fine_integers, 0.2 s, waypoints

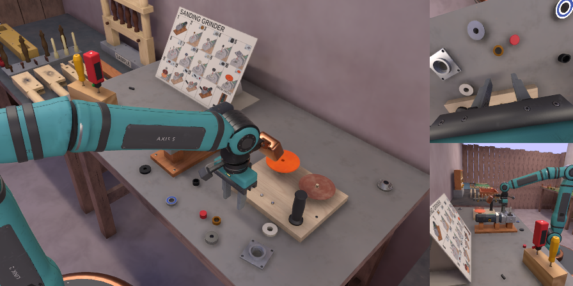R 531 136 54, 0 0 -100, -51 86 0, 42. Base. Camera 341 -538 810, 16 76 -63, 98 -20 0
53148,13624,5378,-8363,30250,-20,4171,0,0,0

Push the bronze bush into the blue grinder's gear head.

53082,13606,5562,-7768,30416,-20,4171,-13,1,0
